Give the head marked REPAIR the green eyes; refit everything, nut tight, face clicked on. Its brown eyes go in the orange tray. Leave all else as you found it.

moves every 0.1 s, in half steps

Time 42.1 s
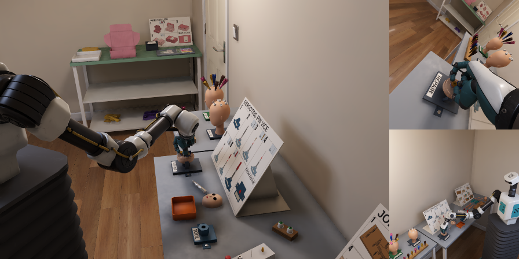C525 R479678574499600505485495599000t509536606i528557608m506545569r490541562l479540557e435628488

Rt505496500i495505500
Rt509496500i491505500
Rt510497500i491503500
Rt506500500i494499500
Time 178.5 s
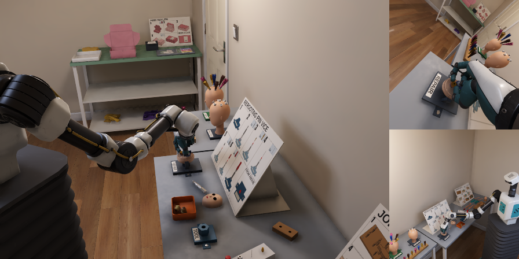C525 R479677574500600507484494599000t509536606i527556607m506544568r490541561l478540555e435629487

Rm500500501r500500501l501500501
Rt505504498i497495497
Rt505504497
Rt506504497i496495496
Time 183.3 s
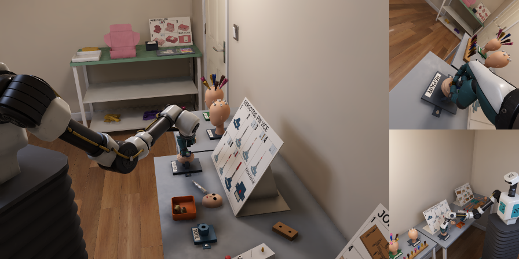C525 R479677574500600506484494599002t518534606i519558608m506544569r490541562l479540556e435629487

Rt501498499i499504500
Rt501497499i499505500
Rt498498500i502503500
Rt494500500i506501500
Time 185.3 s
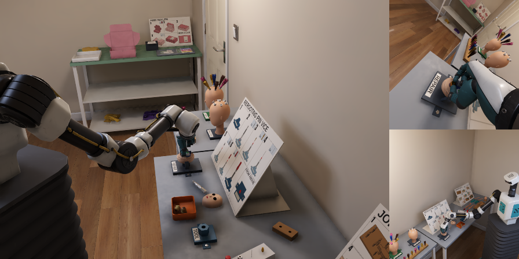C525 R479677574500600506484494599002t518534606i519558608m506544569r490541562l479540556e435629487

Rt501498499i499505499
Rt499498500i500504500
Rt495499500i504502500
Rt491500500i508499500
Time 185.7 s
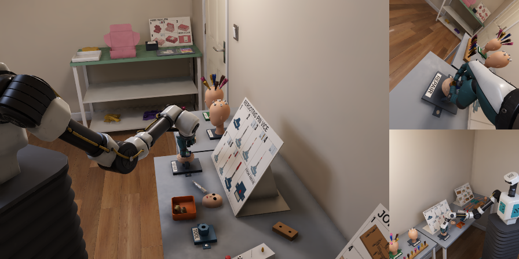C525 R479678574500600506484494599006t519532606i518563608m506544569r490541562l479540556e435629487

Rt489502500i510496500
Rt493503500i507495500
Rt498505500i501494499
Rt502507499i496493498
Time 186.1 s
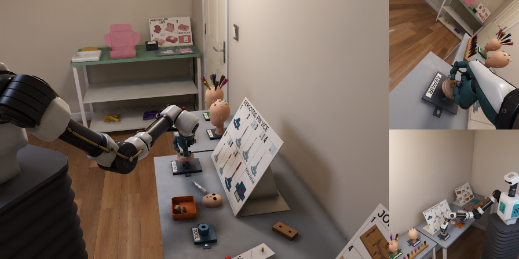C525 R479677574500600506484494599002t509534606i528558607m506544569r490541562l479540556e435629487

Rt504508498i495492498
Rt504505498i496495498
Rt505505498
hold
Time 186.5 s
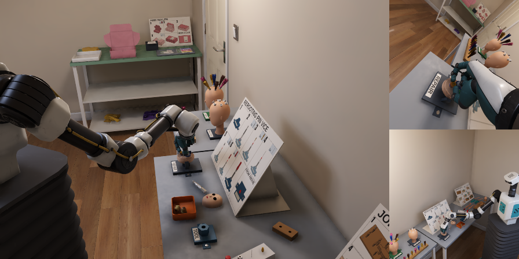C525 R479677574500600507484493599000t511536606i525556608m506544569r490541562l479540556e435629487

Rt506505497i497496497
Rt506505497i496496497
Rt506505497
Rt506505497i496495497
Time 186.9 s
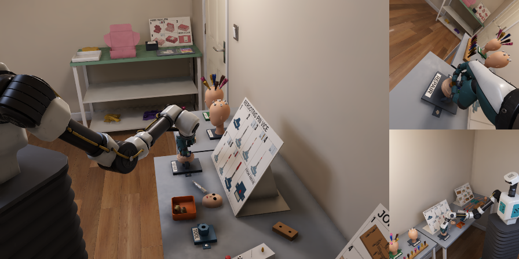C525 R479677574500600507484494599001t514535606i521558608m506544569r490541562l479540556e435629487

Rt506506497
hold
Rt502499499i500501500
Rt501498499i499505500
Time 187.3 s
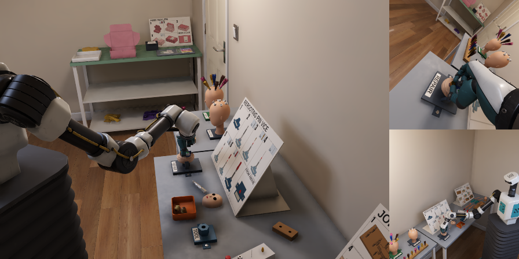C525 R479677574500600506484494599002t519534606i518558608m506544569r490541562l479540556e435629487

Rt500497500
Rt497498500i502503500
Rt493500500i507500500
Rt489502500i510497500
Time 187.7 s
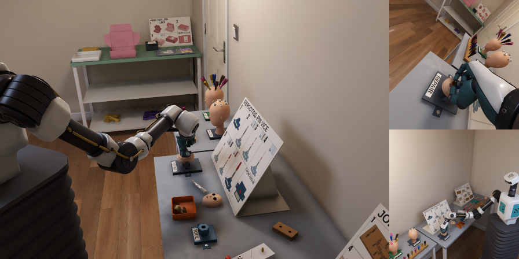C525 R479678574500600506484494599007t516531606i521563608m506544569r490541562l479540556e435629487

Rt490503500i508496500
Rt496504500i504495499
Rt501506499i498493498
Rt504508498i496492498
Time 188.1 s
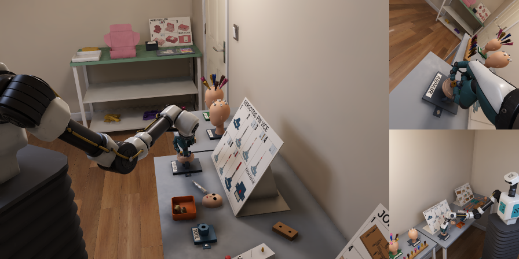C525 R479677574500600507484494599000t509535606i528557607m506544569r490541562l479540556e435629487

Rt505506499i496494498
Ri496495498
Rt505505498
Rt505504497i496496497
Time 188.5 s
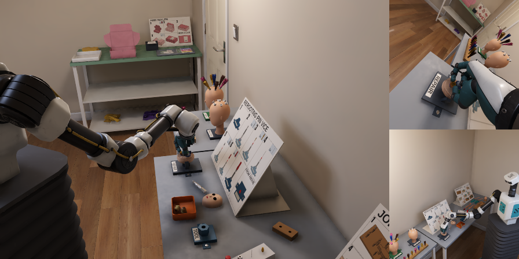C525 R479677574500600507484493599000t512536607i525556608m506544569r490541562l479540556e435629487

Rt505505497i496495497
Rt506505497i496495497
Ri496495497
Rt505506497i497495497
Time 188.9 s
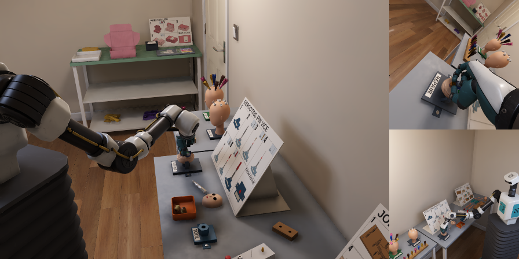C525 R479677574500600507484493599002t515534607i521558608m506544569r490541562l479540556e435629487

Rt505506497
Rt502500499i499501499
Rt502499499i499504500
Rt501498499i499505500
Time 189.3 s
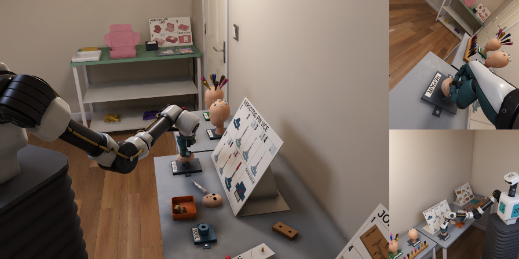C525 R479677574500600506484494599003t518534606i518559608m506544569r490541562l479540556e435629487

Rt499498500i501504500
Rt494499500i505501500
Rt490501500i509498500
Rt490502500i510496500
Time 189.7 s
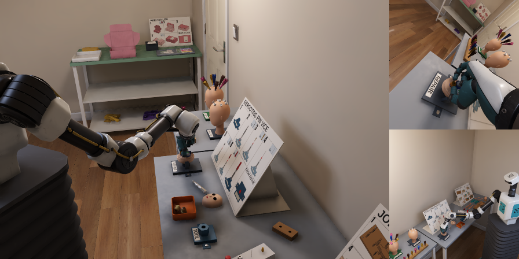C525 R479678574500600506484494599006t513532606i523562608m506544569r490541562l479540556e435629487

Rt494503500i506495500
Rt499505500i500494499
Rt503507499i496492498
Rt504508498i495493497
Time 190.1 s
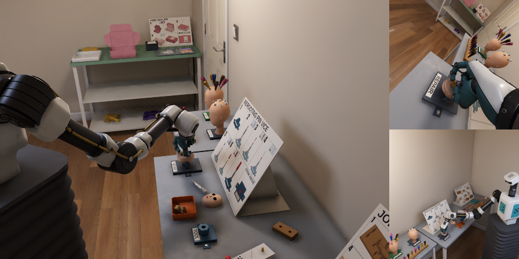C525 R479677574500600506484494599000t510536606i527556607m506544569r490541562l479540556e435629487

Rt504505498
Rt504505498
Rt505504497i496495497
Rt506504497i496496497
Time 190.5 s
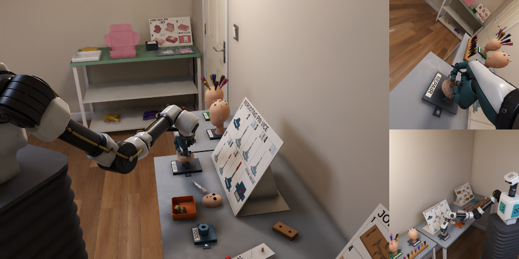C525 R479677574500600507484494599000t511536606i526556608m506544569r490541562l479540556e435629487

Rt506505497i495496497
Rt506505497
Rt506506497i496495497
hold
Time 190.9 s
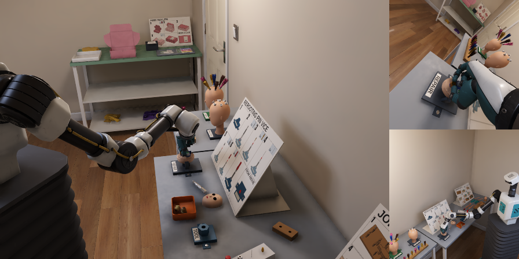C525 R479677574500600507484494599002t516534606i520558608m506544569r490541562l479540556e435629487

Rt505506497
Rt503499499i500502499
Rt502498499i499505500
Rt501498499i500505500
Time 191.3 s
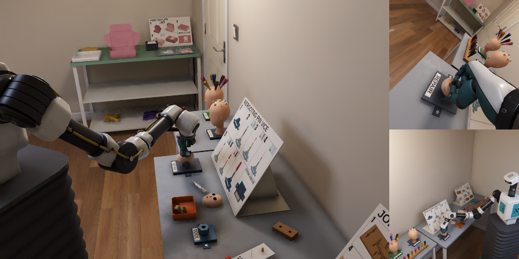C525 R479678574500600506484494599004t519533606i518560607m506544569r490541562l479540556e435629487

Rt496498500i503503500
Rt492500500i508499500
Rt489502501i510497500
Rt492503500i507496500
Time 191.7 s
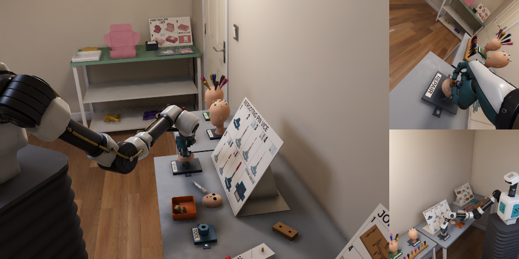C525 R479678574500600506484494599005t512532606i525562608m506544569r490541562l479540556e435629487

Rt497504500i502495499
Rt501506498i497493498
Rt503508498i495492498
Rt504506499
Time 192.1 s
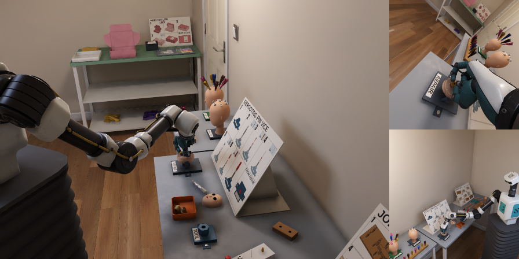C525 R479677574500600507484494599000t510536606i526556607m506544569r490541562l479540556e435629487

Rt505505499
Rt505505498i497495497
Rt506504497
Rt507504497i496496497
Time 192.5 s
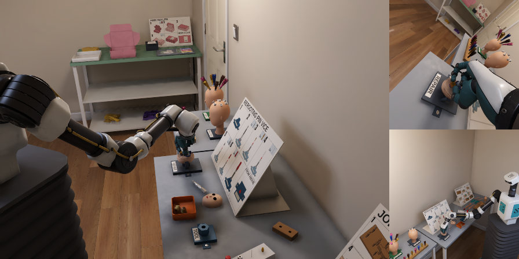C525 R479677574500600507484493599000t511536607i525556608m506544569r490541562l479540556e435629487

Ri495496497
Rt508505497
hold
Rt507506497
